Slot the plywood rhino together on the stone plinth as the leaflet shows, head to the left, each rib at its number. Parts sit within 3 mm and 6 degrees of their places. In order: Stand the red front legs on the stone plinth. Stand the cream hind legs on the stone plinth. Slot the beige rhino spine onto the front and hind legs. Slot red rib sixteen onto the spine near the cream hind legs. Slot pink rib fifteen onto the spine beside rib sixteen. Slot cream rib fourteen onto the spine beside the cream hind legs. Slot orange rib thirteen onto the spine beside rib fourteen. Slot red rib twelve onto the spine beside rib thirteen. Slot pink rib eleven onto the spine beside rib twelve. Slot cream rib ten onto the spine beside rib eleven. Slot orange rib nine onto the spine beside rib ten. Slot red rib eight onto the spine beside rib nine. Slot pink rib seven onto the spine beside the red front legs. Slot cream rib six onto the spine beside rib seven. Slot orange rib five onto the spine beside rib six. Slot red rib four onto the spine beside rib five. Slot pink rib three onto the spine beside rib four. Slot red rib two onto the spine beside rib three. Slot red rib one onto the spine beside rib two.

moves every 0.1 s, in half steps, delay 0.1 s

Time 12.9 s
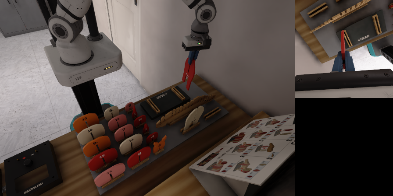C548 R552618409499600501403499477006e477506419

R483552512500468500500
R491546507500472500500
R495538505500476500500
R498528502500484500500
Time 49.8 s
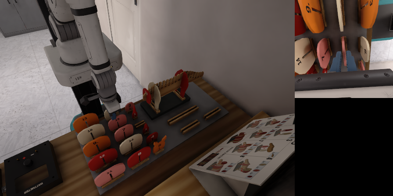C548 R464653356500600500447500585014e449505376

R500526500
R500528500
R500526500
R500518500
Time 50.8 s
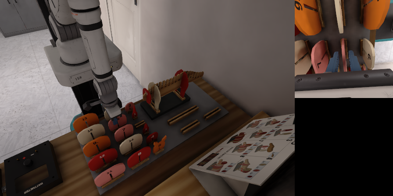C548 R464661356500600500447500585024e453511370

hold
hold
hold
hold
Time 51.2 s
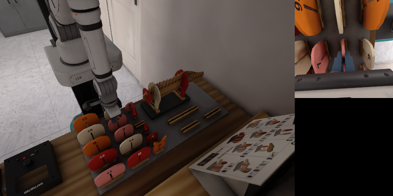C548 R464661356500600500447500585006e453511370

R500496500
R500490500
R500478500500498500500
R500466500
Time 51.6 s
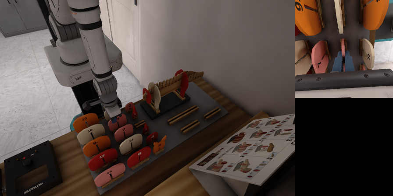C548 R464661356500600500447500585005e453510371

R500456502500492500500
R502454502500482500500
R504450501500472500500
R506444503500466500500
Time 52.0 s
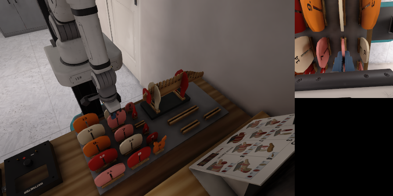C548 R464652356500600500441500581005e449504377

R509440507500464500500
R513440510500464500500
R520440512500464500500
R524442513500464500500
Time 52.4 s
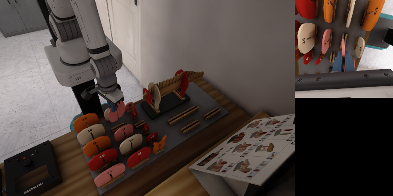C548 R466640357500600500423500563005e443496387

R526446517500462500500
R533450520500462500500
R537454522502464502500
R541458523502464502500
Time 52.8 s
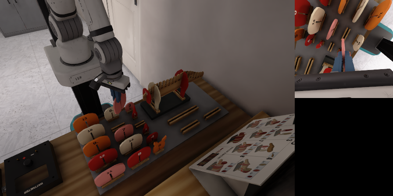C548 R472628361500600500408500540005e439491398

R544464527500462500500
R546468530500462498500
R548472530500462500500
R552476530500464500500
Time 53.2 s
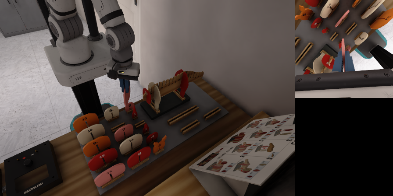C548 R481620366500600500401500513005e438489405

R552480532502464500500
R552482532502462500500
R550484532500462500500
R552484532500464500500
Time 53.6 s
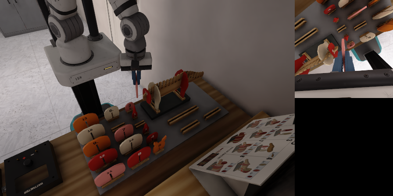C548 R492616373499600501401499485005e440488408

R550484532500464500500
R548486530502466500500
R544492527502470500500
R535496522500476500500
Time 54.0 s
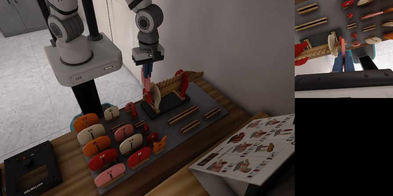C548 R502612379499600500408499460005e444489411

R524502515500482498500
R513506508500490498500
R506506503500496500500
R502504500500498500500
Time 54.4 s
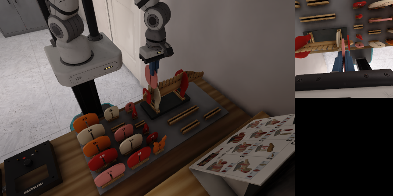C548 R508613383499600500415500448005e447490411

hold
hold
hold
R500502500
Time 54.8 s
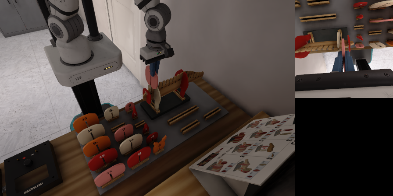C548 R508613383499600500415500447005e448490411

R500508500
R500518500
R500528500
R500536500
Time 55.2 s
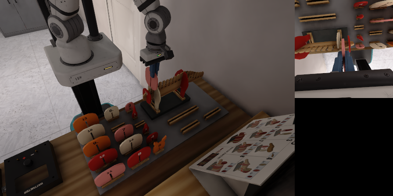C548 R508616383499600500415500447005e449491411

R500540500
R500538500
R500536500
R500536500
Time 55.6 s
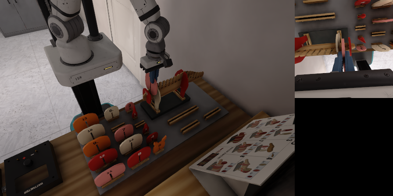C548 R508624383499600500415500447005e454494408

R500540500
R500538500
R500536500
R500536502
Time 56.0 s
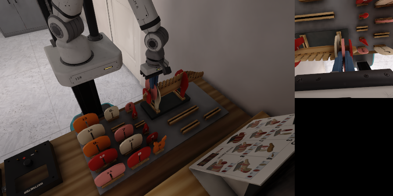C548 R508632383499600500415500447005e460497405

R500536502
R500532500
R498524500
R498512500
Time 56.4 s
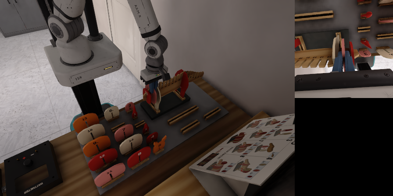C548 R508640383499600500415500447005e465501403

hold
R500502500
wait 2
R500502500500500500510
R500502500500500500507
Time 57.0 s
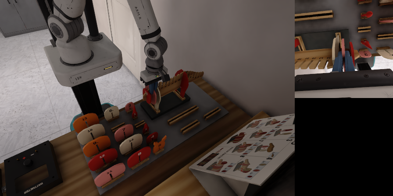C548 R508640383499600500415500447005e466502403

hold
hold
R500496500
R500488500
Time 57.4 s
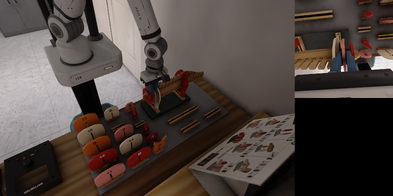C548 R508641383499600500415500447012e466502402

R500476500
R500456500
R498442500500502500500
R495436493500512500500
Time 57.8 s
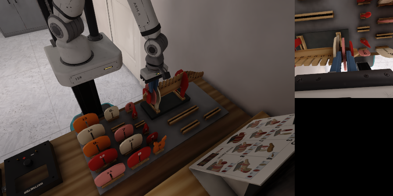C548 R508636383499600500415500447012e462499404

R492442481500524500500
R486464466500532500500
R480486454500536500500
R477502448500538500500
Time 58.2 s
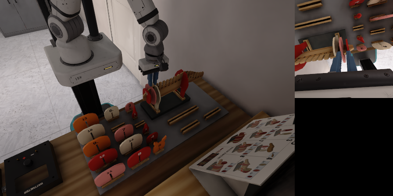C548 R507624379500600500408500460012e454494406

R475508449500538500500
R476514451500538500500
R476516451500538500500
R476518451500538500500
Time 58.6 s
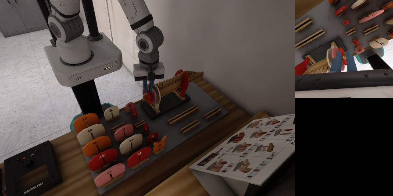C548 R502626368500600501401500487012e453495401

R476518451498536500500
R476520451498536500500
R476520451500538500500
R476522451500538500500
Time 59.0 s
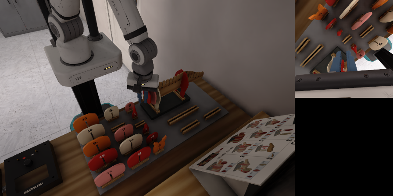C548 R497629359500600500401500511012e453497394

R478522450500538500500
R478522452500538500500
R478522452500538500500
R476524453500538502500
